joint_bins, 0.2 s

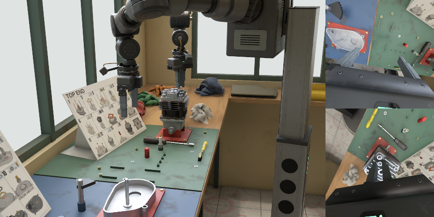R joints 97 -6 -112 109 -66 0 -129, 383 17 1061, 0 0 -100, 46 89 0, 13. L joints 107 69 -126 120 -70 -5 -30, 387 456 1068, 0 0 -100, 21 -98 0, 110. Torso joints 921. Base. Camera -261 1545 1435, 41 -87 -28, -90 -43 -1

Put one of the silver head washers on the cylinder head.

125 127 126 126 129 125 127 16 128 128 128 128 128 128 128 255 128 128 128 128
